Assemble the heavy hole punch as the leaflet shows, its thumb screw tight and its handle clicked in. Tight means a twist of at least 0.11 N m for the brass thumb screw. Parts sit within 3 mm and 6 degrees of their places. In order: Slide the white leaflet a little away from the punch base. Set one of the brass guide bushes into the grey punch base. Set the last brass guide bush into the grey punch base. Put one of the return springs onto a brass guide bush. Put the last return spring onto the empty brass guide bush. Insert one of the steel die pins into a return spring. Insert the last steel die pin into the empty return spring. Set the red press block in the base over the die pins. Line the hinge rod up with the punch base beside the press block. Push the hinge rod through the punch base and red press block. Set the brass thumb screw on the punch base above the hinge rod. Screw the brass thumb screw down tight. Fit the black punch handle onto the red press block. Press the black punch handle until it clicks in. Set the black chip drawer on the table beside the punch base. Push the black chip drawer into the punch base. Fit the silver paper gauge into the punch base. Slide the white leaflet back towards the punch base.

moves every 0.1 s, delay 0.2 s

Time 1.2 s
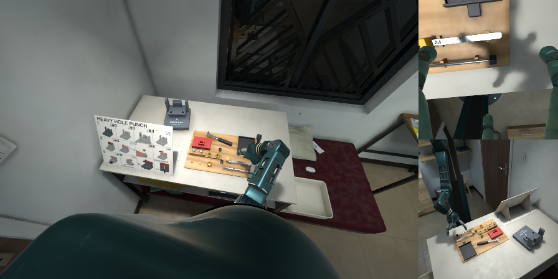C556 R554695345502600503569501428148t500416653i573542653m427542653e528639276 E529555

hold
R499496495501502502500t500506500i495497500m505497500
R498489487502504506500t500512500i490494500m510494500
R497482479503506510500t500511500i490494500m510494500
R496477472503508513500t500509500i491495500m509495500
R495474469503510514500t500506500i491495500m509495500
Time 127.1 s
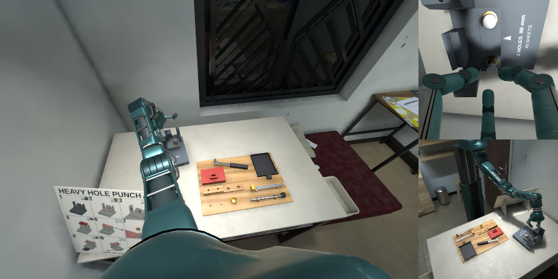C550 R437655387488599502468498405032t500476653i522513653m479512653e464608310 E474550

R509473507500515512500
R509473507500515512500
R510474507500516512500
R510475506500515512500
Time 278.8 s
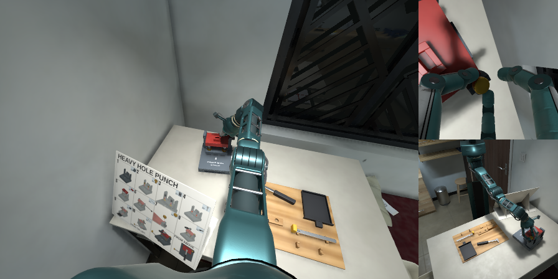C546 R528648408503583556589472536033t500475652i521512653m478512653e526596318 E534546

R500501499500502500500t500505500
Rt500503500i495497500m500500499
R500501500500507500500t500506497i494496497m508495496
R500501500500520500500t500513494i487492492m516491492
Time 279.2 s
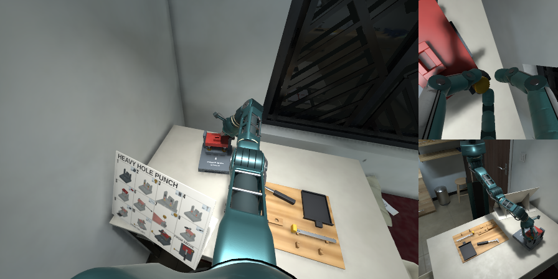C546 R528648408504583556589472535024t500480653i516509653m480511653e525597317 E534546

R499501500500530500500t500516492i484491489m521488489
R499500500500534500500t500517492m520488489
R499500500500535500500t500518491i492495495m522487487
R499500500500535500500
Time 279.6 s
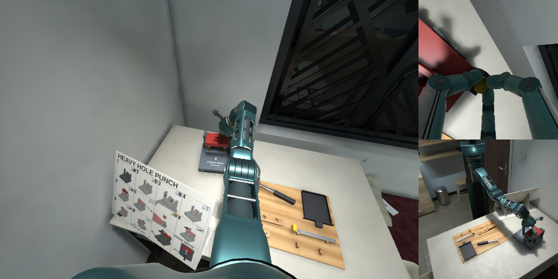C546 R528649407524583550596472500010t500482652i501500643m482510652e519606314 E534546

R499500500501535500500i499499500
R499500499501535500500
R499500499500535500500
R499500500500535500500
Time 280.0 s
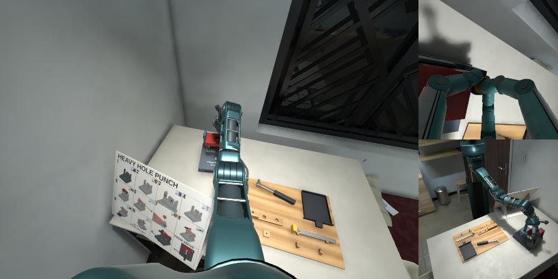C546 R529649407546583532583472452011t500482652i498499642m482510652e512607315 E534546

R499500499500529500500
R499500499500516500500
R499500499
hold
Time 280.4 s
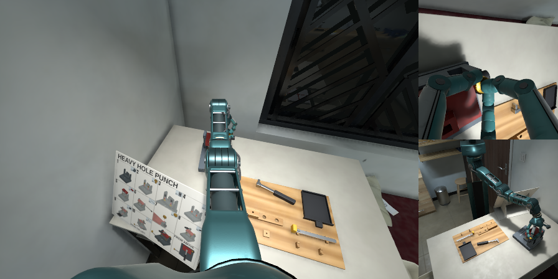C546 R529649406554583512559473424011t500482652i498499642m482510652e507596320 E534546

hold
R500500499t500511495m513492493
R500500499500499499500t500502499m502499499
R501499499500498499500t500499500m499500500
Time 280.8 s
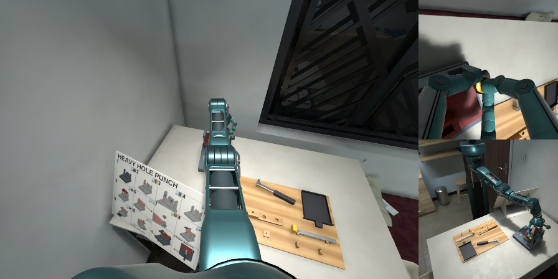C546 R529649407554583512559473424011t500482652i498499642m482510652e507596320 E534546

R501498500500495500500t500499500i502501500m499501500
R501499500499483500500t500499500i503502501m498501500
R501499500500470500500t500498500
R501499499500462500500t500495500i511507505m496502500
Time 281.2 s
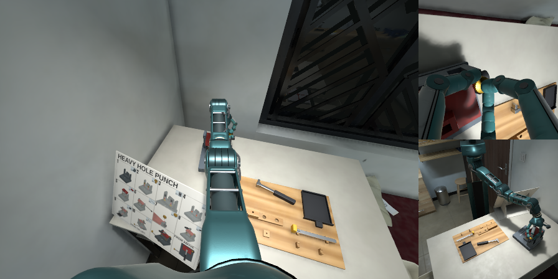C546 R529648407553583518567472431014t500479653i499499642m480512653e508600318 E534546

R501499500500459500500t500495499i515509507
R501500501500457500500t500498500i516509508m498501500
R501500501500456500500i512507506m501499500
R500500500500458501500t500501500i508505503
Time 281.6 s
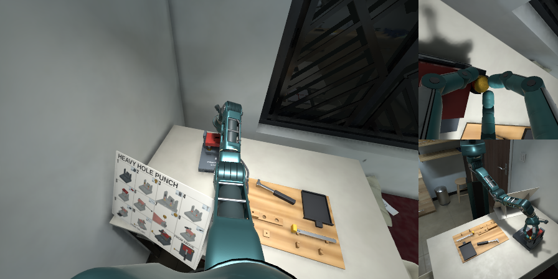C546 R528648407534583544594472480028t500474652i513507649m477514653e516608314 E534546

R500500500499462501500
R500499500499469500500i503502501
R500499500500483500500
hold
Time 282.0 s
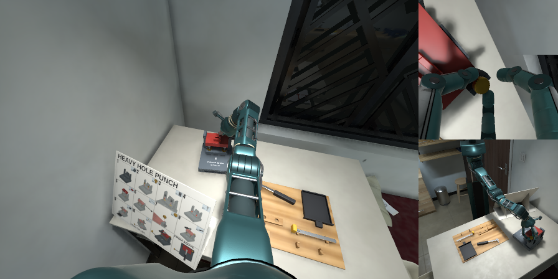C546 R528648408506583555591472532032t500475652i520512652m478513653e525598317 E534546

hold
hold
R501500499t500504500i496498500m504498500
R501501499t500505500m505497500
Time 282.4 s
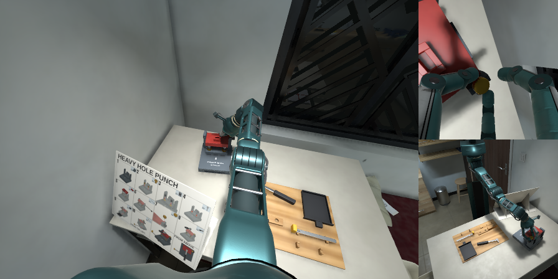C546 R528648408503583556589472536033t500475652i521512652m478513653e526596318 E534546

R500501499500501500500t500505500i496498500
R499501499500502500500t500505500i496498500m501500500
R499501500500503500500t500500499i496498500m500500499
R500501500500505500500t500505497i495497497m508495496
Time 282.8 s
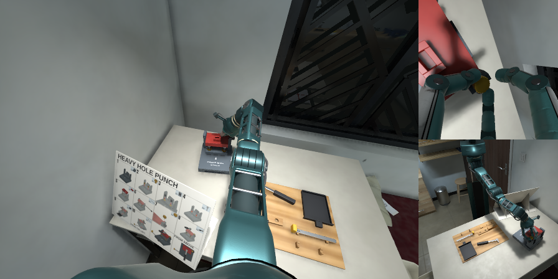C546 R528648407504583556590472535025t500480653i517510652m481511653e525597317 E534546

R500501500500516500500t500514493i484491490m521488489
R499501500500527500500t500523488i475486482m530483480
R499500500500533500500t500525486i477487482m531482478
R499500500500534500500i487493490
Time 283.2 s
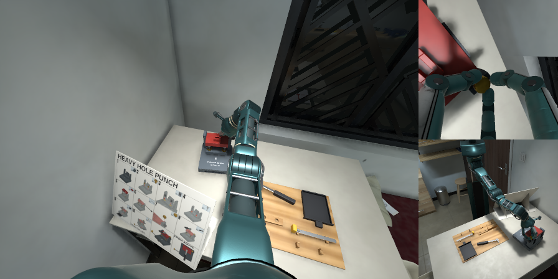C546 R528649407516583553595472514011t500481652i502501644m483510652e522604315 E534546

R499500500500535500500i498499500
R499500500500535500500t500524487i503502505
R499500500501535500500i503501504
R499500500501534500500i501500501
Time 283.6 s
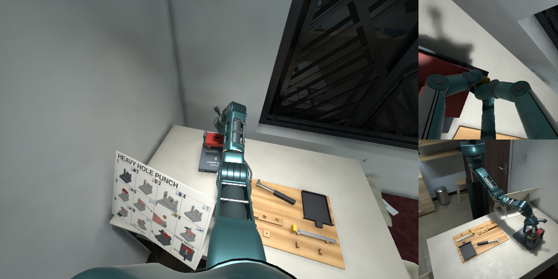C546 R528649407540583538590472467016t500482651i491495637m483510652e514608314 E534546

R499500500500534500500
R499500500500532500500i499500500
R499500500500521500500
hold
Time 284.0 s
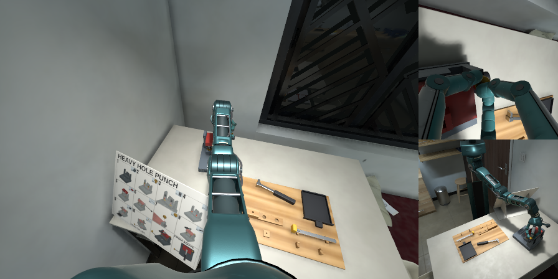C546 R529649407553583515563472428015t500481652i492495637m483510652e508599319 E534546

hold
Rm530483480
Rt500518491i500500499m523487486
R500499500t500506497i500500499m508495496
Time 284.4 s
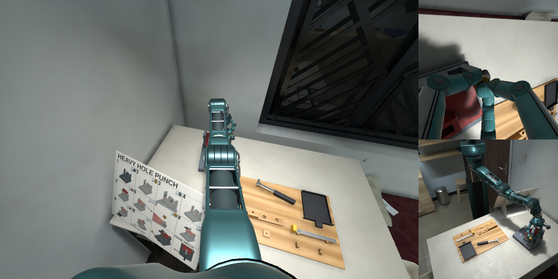C546 R529649406554583512558472424015t500481652i492495637m483510652e507596320 E534546

R500499500500499500500t500499500i501500500m499500500
R501498500500498500500t500499500i502501501
R501498500500495500500t500499500m499501500
R501499500500483500500t500499499i503502501m499501499
R501499500500470500500t500496499i508505504m497502499
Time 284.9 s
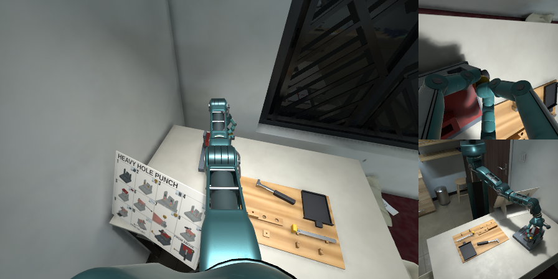C546 R529648407554583513561472426018t500479652i493496637m481511653e508597320 E534546

R501499499500462500500t500495500i519511510m497502499
R501499500500458500500i521512512
R501500501500456500500t500500501i518511510m499500501
R502500501500456500500i512507506m501499501
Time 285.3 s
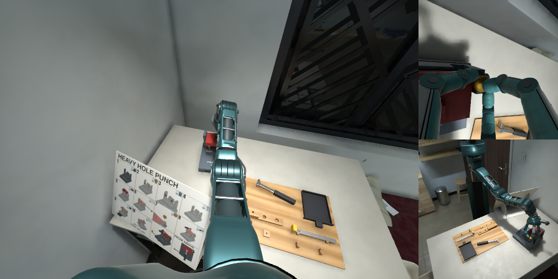C546 R529648407541583538589472465024t500474652i508505646m478513652e514608315 E534546

R501500500500459501500i507504503
R500500500500462501500
R500500500500469500500i502501501
R500500499500483500500
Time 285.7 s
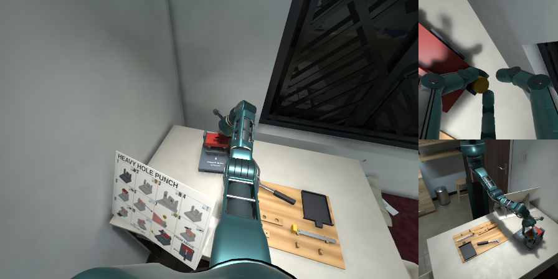C546 R528648408512583555593472522032t500475652i520511652m478512653e523602316 E534546

R499500499499494500500i501501500
hold
R500499500
hold
